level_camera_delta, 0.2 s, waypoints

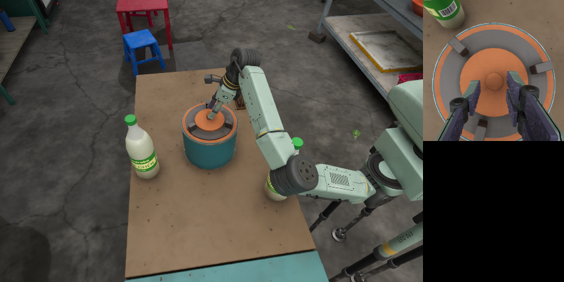R 10 677 682, -38 92 7, 18 0 98, 35. Base. Camera 919, 0 78 62, 100 -1 0

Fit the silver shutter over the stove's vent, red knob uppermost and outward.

R521471483500499500499 B500499500
